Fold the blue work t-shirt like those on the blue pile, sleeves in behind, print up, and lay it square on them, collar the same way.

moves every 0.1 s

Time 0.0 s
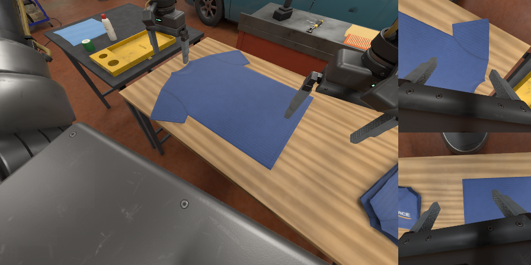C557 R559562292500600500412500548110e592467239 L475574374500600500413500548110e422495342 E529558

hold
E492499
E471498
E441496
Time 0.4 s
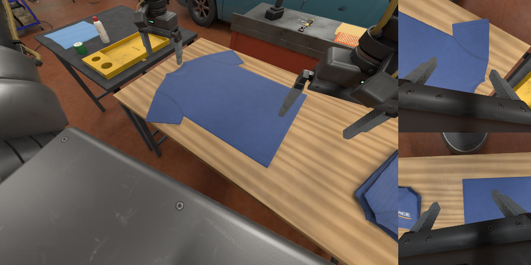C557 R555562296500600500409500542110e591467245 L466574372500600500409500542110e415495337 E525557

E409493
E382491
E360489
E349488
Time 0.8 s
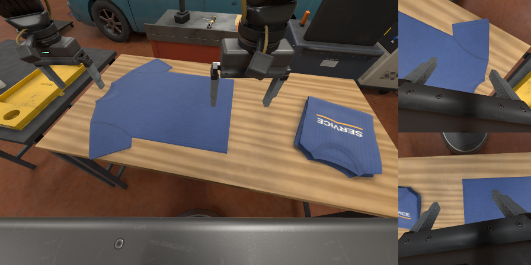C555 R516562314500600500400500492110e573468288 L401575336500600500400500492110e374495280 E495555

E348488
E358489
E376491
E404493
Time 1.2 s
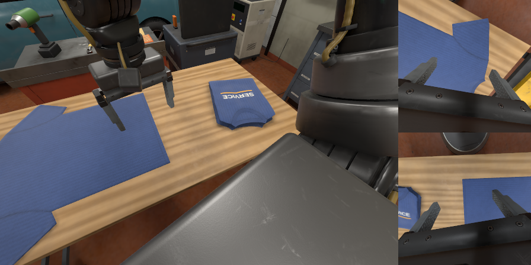C552 R465563308500600500423500436110e527469319 L359576260500600500423500436110e369496199 E460552

E438495
hold
hold
hold
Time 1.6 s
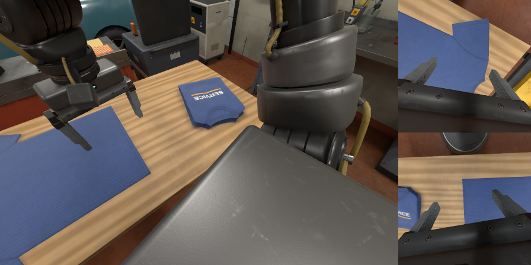C551 R454564302500600500434500425110e513469322 L356576238500600500434500425110e375497179 E451552

hold
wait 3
E509500
E531500
E564500
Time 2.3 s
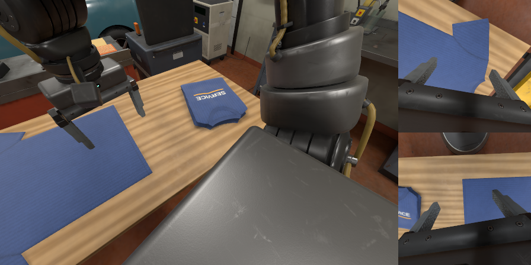C551 R457564304500600500431500428110e516469322 L356576243500600500431500428110e373497184 E454552

E596500
E622500
E636500
E637500
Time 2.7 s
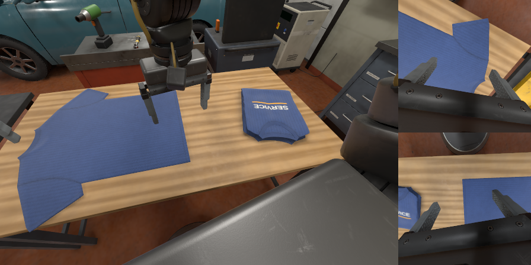C551 R495564315500600500405500468110e556469304 L378576308500600500405500468110e366497247 E481552

E626500
E602500
E568500
hold
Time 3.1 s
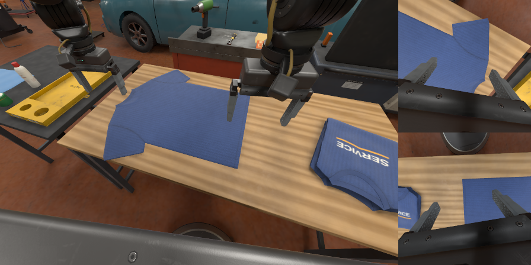C551 R534564307500600500401500515110e584469269 L428576355500600500401500515110e389497307 E509552

hold
hold
hold
hold
hold
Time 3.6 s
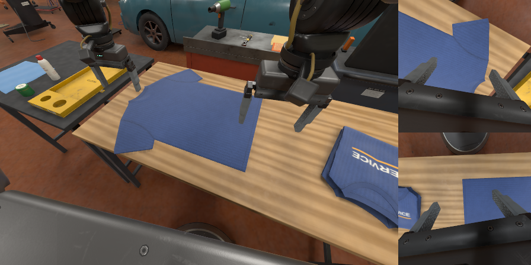C551 R538564306500600500402500520110e586469265 L434576358500600500402500520110e393497313 E512552

R500501500500500500495 L500501499500501500495
R500509502500501500500 L497507497500506500500
R499517504500502500492 L494513495500512500494
R499521505500502500500 L493516494500514500500
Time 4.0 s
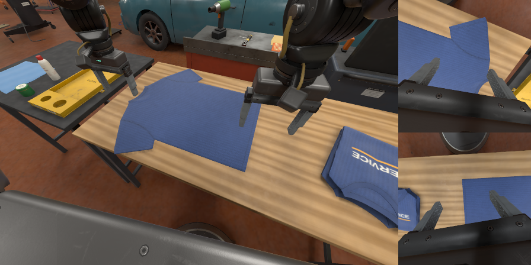C551 R538568307500600500402500522100e585471268 L433580357500600500405500532100e391498313 E512552

R499522505500502500495 L493516494500514500495
R499522505500502500500 L493516493500515500500
R499521505500502500495 L493516493500515500495
R499521504500503500500 L493516492500514500500
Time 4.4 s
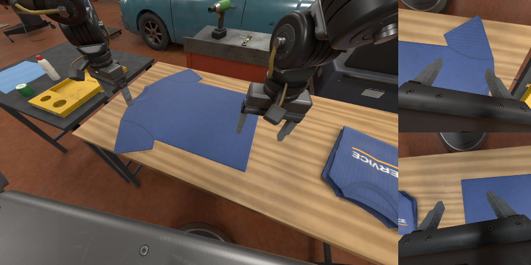C551 R538578309500600500403500525090e584475275 L430587354500600500414500552090e387502313 E512552

R499522505500503500495 L493516493500514500495
R499521505501502500500e495509514 L494516494500514500500
R500521505501502500495e494509513 L494516493500515500495
R500521504500502500500e495511514 L493516493500515500500
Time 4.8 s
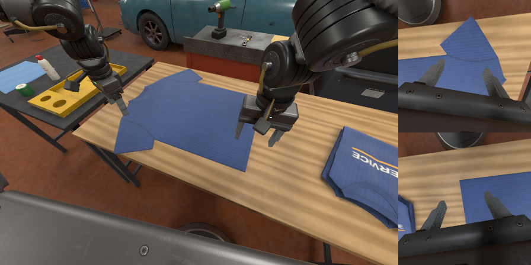C551 R538587311500600500404500529080e582479282 L427594351500600500428500569080e383506312 E512552

R499522504500502500495e496513516 L493516493500514500495
R499521505500503500500e496513515 L493516494500514500500e489515501
R500521506500503500495e496513515 L493516493500514500495e487520501
R499521505500502500500 L493516493500515500500
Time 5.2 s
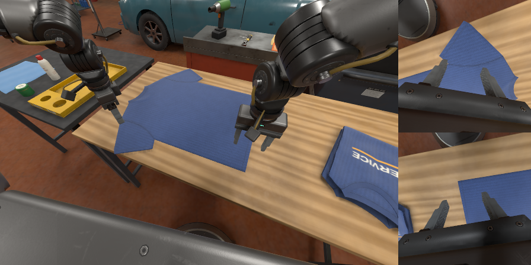C551 R537597313500600500405501532070e580485288 L424601348500600500444500583070e378512312 E512552

R499521505500502500495 L493516493500515500495
R499521505501502500500 L493516493500514500500
R500521505501502500495 L493515493500514500495
R499522504500503500500 L493516493500514500500
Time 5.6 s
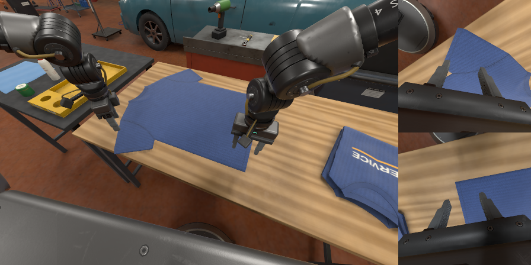C551 R537606315500600500406500535060e578492295 L420608345500600500464500593060e375517312 E512552

R499521504500503501495 L494516493500514500495
R499521505 L494516494500514500500
R500520505500502500500e504523515 L494515494500514500500
R500512503e505517510 L496509496500509500500
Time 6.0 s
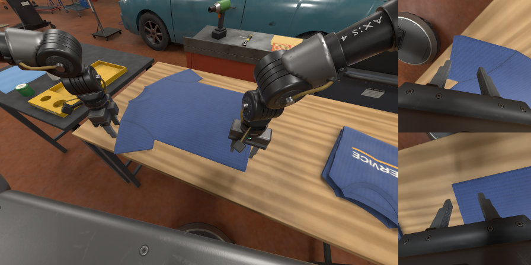C551 R536615317500600499408500538055e578500301 L418615343500600500483500599055e372521311 E512552

R500504501
hold
L500499499
hold
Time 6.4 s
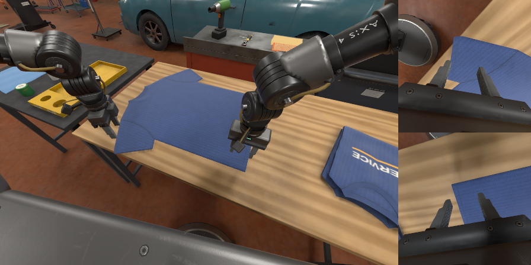C551 R536615318500600500408500539055e579502302 L418615343500600500484500599055e372521311 E512552

hold
R501510502500505500500 L500510500e498512503
R502519503500510500500 L500519500e497521506
R502522504500511500500 L500523500e498518506
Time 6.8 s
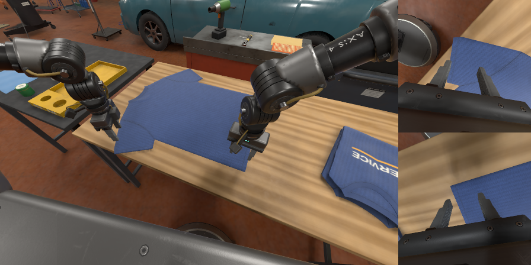C551 R537620318500600500412500547055e579505304 L418620343500600500484500599055e371526312 E512552

R502521504500512500500e505523511 L500521501e500514506
R502520503501512500500e509527511 L500520500e500516505
R503519503501511500500e507524509 L501518499e498518504
R502517502500511500500 L500517499
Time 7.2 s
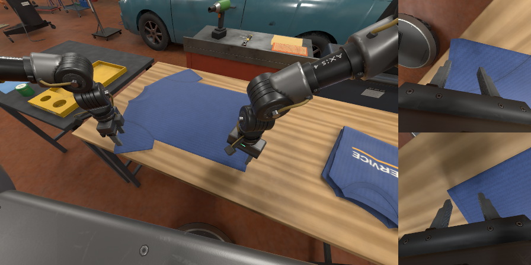C551 R538629320500600500421500561055e581515308 L418629343500600500484500599055e371533314 E512552

R501515502500512500500 L499516500
R500514502500512500500 L500514500
R501513502500511500500e505517505 L501512500e500511502
R501510501500511500500e509520505 L500510499e498512500
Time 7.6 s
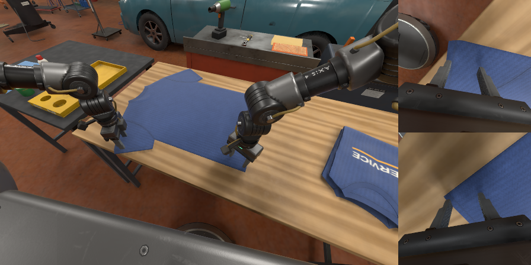C551 R538635321500600500433500574055e582522311 L418635343500600500484500599055e371537316 E512552

R501508500500511500500 L500508499e498510500
R500507500501507500500 L500507500
R500507500 L500506500
R500506500500500500500 L500505500
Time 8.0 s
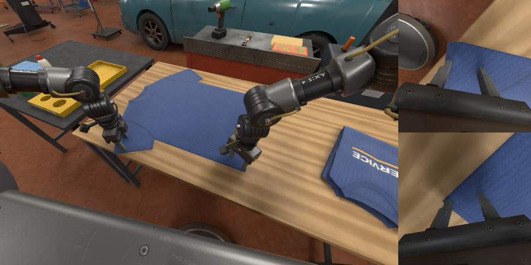C551 R538638321500600500439500580055e584527312 L418638343500600500484500599055e371540316 E512552

R500505500 L500505500
R500504500 L500504500
R500503500 L500503500
R500502500 L500502500
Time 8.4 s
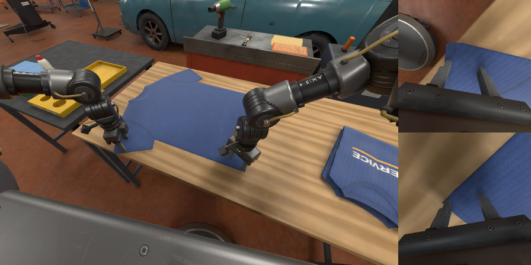C551 R538639321500600500439500579055e583529312 L418639343500600500484500599055e371541316 E512552

R500502500 L500502500
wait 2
R499502501500500500494 L500502501500500500494
R499502502500500500490 L500502502500500500490
R498502502 L500502503
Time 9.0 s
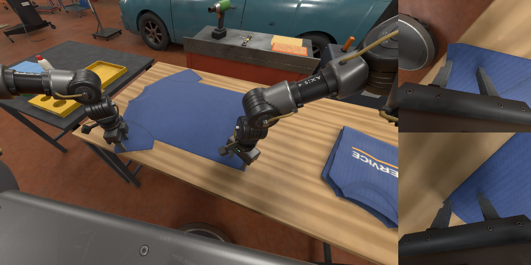C551 R538639322500600500439500579046e583529313 L418639343500600500484500599045e371542317 E512552

R498502502500500500492 L499502503500500500493
R498502502 L499502504
R498502502500500500496 L499502504500500500496
R498502503
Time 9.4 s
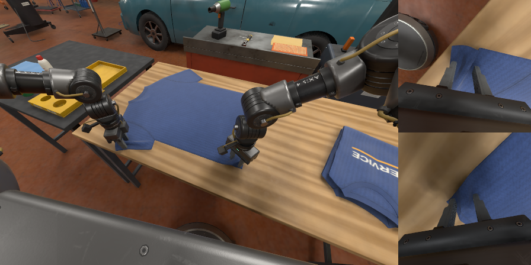C551 R537639322500600501439500580035e582529313 L417639345500600500484500599035e371542317 E512552

R498502503499500500494 L500502503500500500495
R497502503 L499502504
R498502502500500500495 L499502504500500500494
R498502502 L499502503
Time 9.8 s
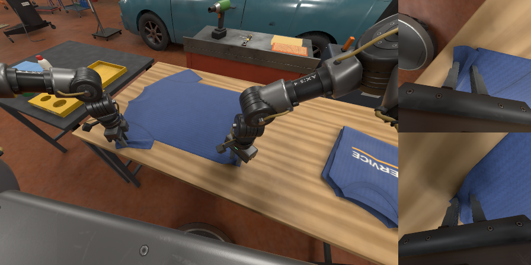C551 R536639323500600500440500580024e581529313 L417639346500600500484500599024e372542317 E512552

R498502502500500500495 L499502503500500500496
R498502503 L499502504
R498502503500500500495 L499502503500500500494
R498502503 L500502503
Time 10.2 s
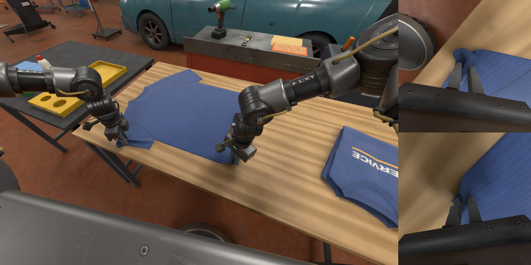C551 R535639324500600500440500580014e580529313 L417639347500600500484500599014e372542318 E512552

R498502503500500501496 L500502503500500500496
R498502503 L499502504
R498502503500500500497 L499502504500500500496
R498502503 L499502504
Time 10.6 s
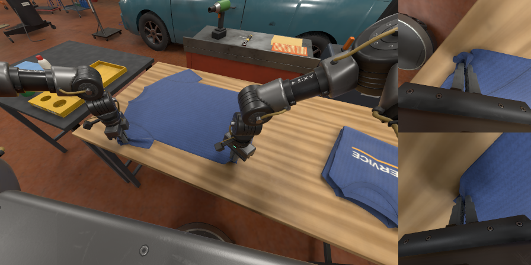C551 R535639325500600500440500580005e580530314 L417639348500600500484500599005e372542318 E512552

R498502502 L499502503500500500503
hold
R499502501
R499502501500499500495 L500502501500499500495
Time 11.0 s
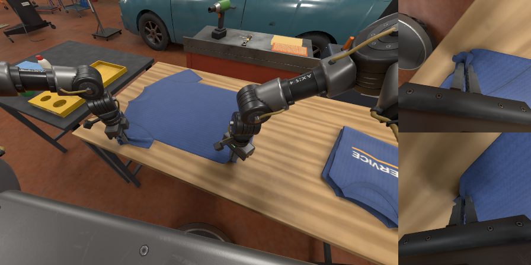C551 R534639326500600500440500580005e579530314 L417639349500600500484500599006e373542318 E512552

hold
hold
hold
hold
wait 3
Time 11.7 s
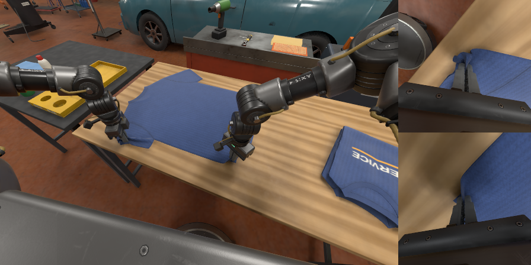C551 R534639326500600500439500579004e579530314 L417639349500600500484500599004e373542318 E512552

R499500501499503500500 L500498501500502500500
R499499501499507500500 L500494501500504500500
R500497501499508500500 L500490502499504500500
R501495500499509499500 L501488502499504500500
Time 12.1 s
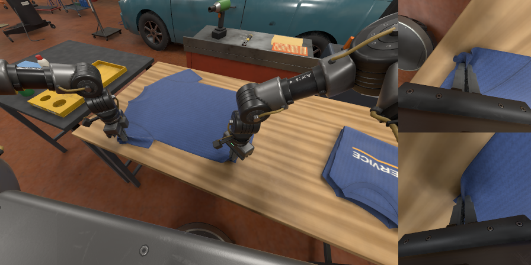C551 R534639326500600499445501584004e580529313 L417637349501600499488501599004e373540317 E512552

R501494501499509499500 L502486503499505500500
R501495501499510500500 L502486504499506500500
R501495502499511500500 L502486506499506501500
R501494503499512499500 L503485507499506500500
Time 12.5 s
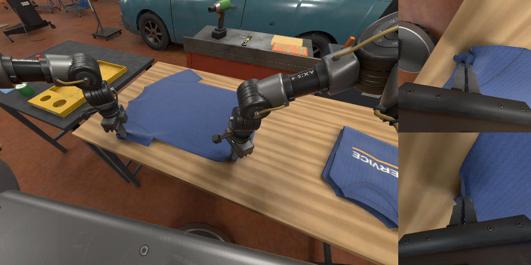C551 R534636327501600498458503591004e580529313 L418631351500600498496502600004e374537318 E512552

R502493504499512499500 L504485509499506500500
R502493504498513499500 L505484510499507500500
R502494505498513500500 L506484513499507500500e512487507
R503494506498513500500 L506485515499507500500
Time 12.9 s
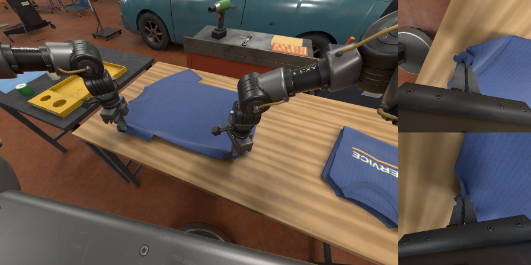C551 R535633328501600495476505597004e581528313 L420624356500600496505504600004e378533320 E512552

R504494507498514500500 L508485517499508500500
R504494507499514499500 L508485518499508501500
R503494508499515499500 L509486521499508501500
R503494509498515500500 L510487522499508500500
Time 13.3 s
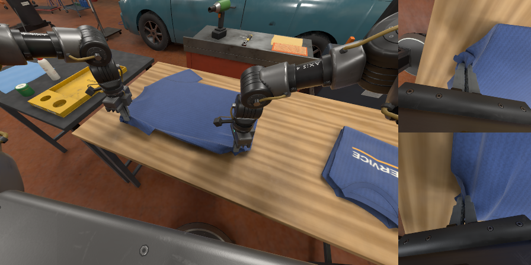C551 R537631332501600493497507600004e583528312 L423618364499600495517505598004e385529325 E512552

R504495510498515500500 L511488524499508500500
R505495510498515500500 L511489526499508501500
R505496510498516500500 L512491527499508501500
R506497511498516500500 L512493528499508500500
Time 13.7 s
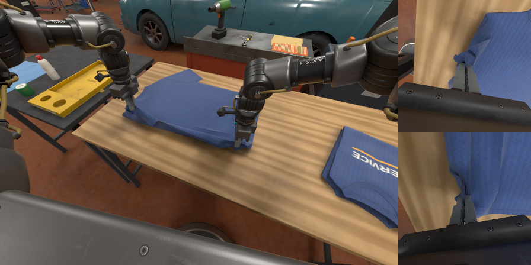C551 R538629336498599490520511597004e584529312 L428613375498600493528508596004e397526331 E512552

R506497511498515501500 L512495529499509500500
R505497511499515501500 L512496528500508501500e538497513
R503499507499510500500 L508497518500505501500
L503498506
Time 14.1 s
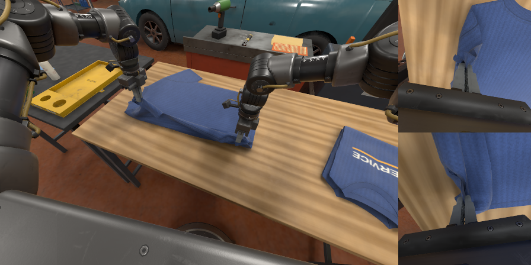C551 R540628340495599488538513591004e586530312 L432612385496600492538509592004e411525336 E512552

hold
hold
hold
hold
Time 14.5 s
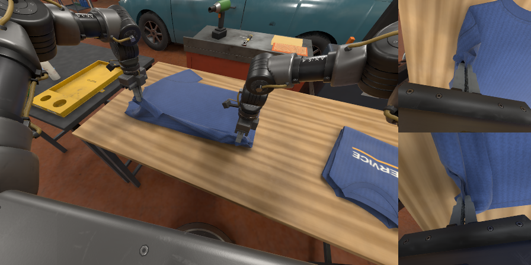C551 R540628340495599488539513591004e586530312 L432612385496600492538509592004e412525336 E512552

hold
hold
hold
hold
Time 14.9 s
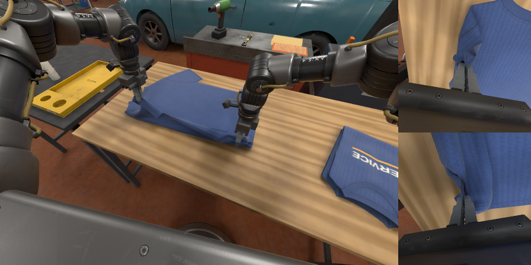C551 R540628340495599488538513591004e586530312 L432612385496600492538509592004e412525336 E512552

hold
hold
R500499500
hold
hold
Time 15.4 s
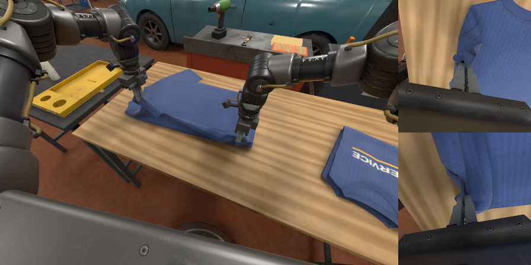C551 R540628340495599488538513591004e586530312 L432612385496600492538509592004e412525336 E512552

R500500498 L500500499 B501500500
R499500497 L499500497 B503500500
R499500495 L499500495 B505500500
R499500493 L499500493 B507500500
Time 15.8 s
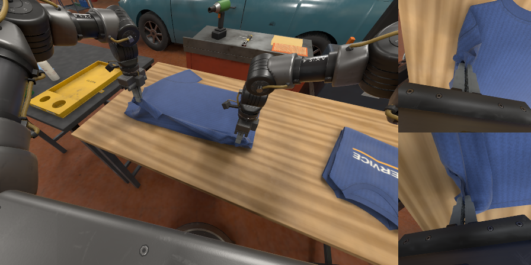C551 R540628339495599488538513591004e586530312 L432612384496600492538509592004e410525335 E512552

R499500491 L499500491 B509500500
R498500489 L498500489 B510500500
R498500488 L498500488 B512500500
R497500487e504495498 L497500486 B513500500
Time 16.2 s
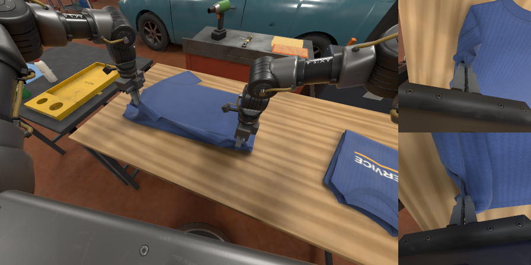C551 R539628334495599488539513591004e588530311 L431612379496600492538509592004e405524333 E512552

R497500486 L497500486 B514500500
R497500485 L497500485 B515500500
R497500485 L497499485 B516500500
R497500484 L497500484 B516500500
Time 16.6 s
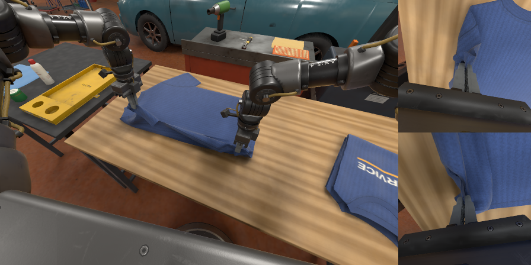C551 R537628328495599488538513591004e589529310 L430612373496600492538509592004e399524330 E512552

R497500484 L497500484 B515500500
R497500485 L497500484 B515500500
R497499485 L497499485 B514500500
R498499486 L497500487 B513500500
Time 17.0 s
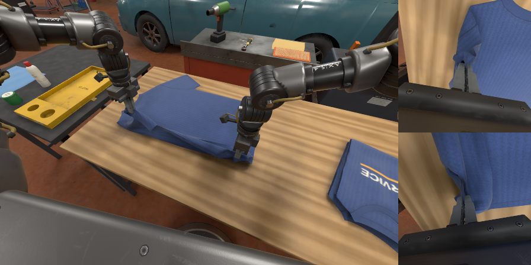C551 R536628321495599488539513591004e590529310 L428612366496600492538509592004e393524328 E512552

R498500488 L498500488 B513500500
R498500489 L498499489 B511500500
R498500491 L498499491 B509500500
R499500493 L498499492 B507500500
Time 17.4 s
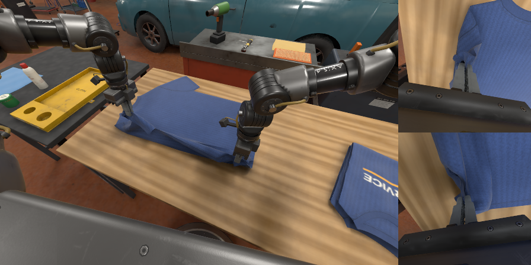C551 R535628317495599488538513591004e591529310 L427612362496600492538509592004e390524326 E512552

R499499494 L499500494 B506500500
L500500497
R500500499
hold
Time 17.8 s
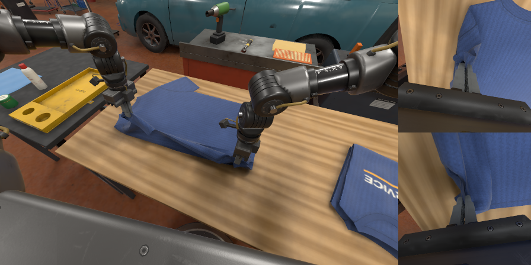C551 R535628316495599488539513591004e591529310 L427612361496600492538509592004e389524326 E512552

hold
hold
L500500500
hold
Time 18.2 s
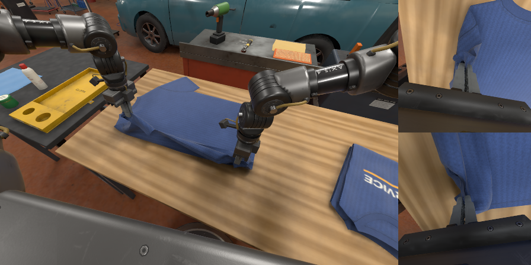C551 R535628316495599488538513591004e591529310 L427612361496600492538509592004e389524326 E512552

hold
hold
R502500504499507501500 L506500512500504500500e515492506
R504499509499513501500 L511501524499507500500e529490513
R507500512498516501500 L514501530499509501500
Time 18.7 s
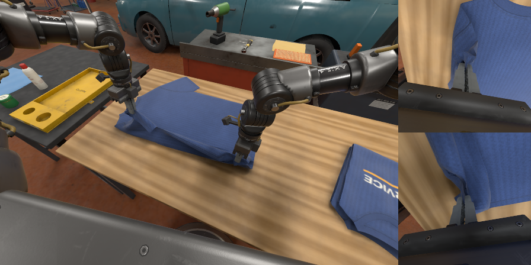C551 R536627318493599487549514586004e593530310 L430612368496599491544510589004e395522329 E512552

R507501512498516501500 L513503529499509501500
R505502511499516501500 L511506528499509501500
R504502510499515501500 L510507526500508500500
R504502510499515501500 L511508525500508500500
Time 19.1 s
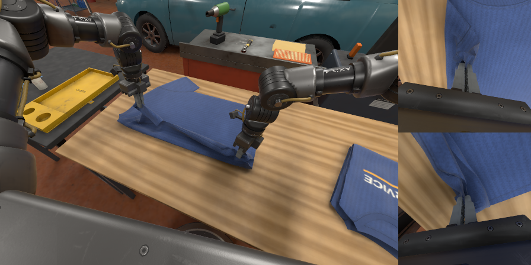C551 R538628323488598487567517572004e597533309 L435615379494599490555512583004e409524335 E512552

R504503509499516502500 L511509524500508501500
R504505508499515502500 L510511522500508501500
R504505507499514501500 L509512519499508501500
R503504507499514501500 L507513517499508501500
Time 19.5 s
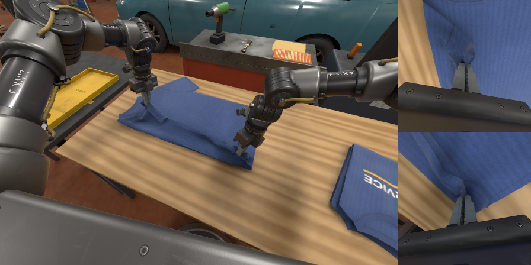C551 R540630326483598489581520556004e601536308 L439619388491599489564514575004e423529340 E512552

R502505506499514501500 L506514516500507501500
R502505505499514502500 L506514514500507501500
R502505505500513502500 L505514512500507501500
R502505504500512501500 L504514510500507501500
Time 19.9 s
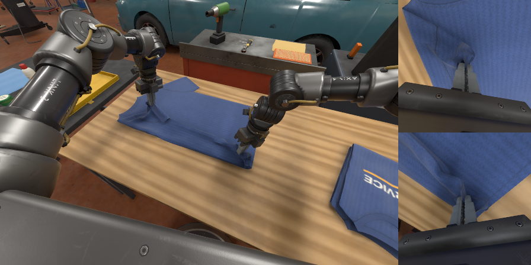C551 R541633329479597491590523538004e604540307 L441626394489599490571515568004e434536342 E512552

R501505503499511501500 L503514508500506501500
R501505502499511501500 L502514506499506501500
R501505502500511502500 L502514504499506501500
R501505501500510502500 L502512503500505500500
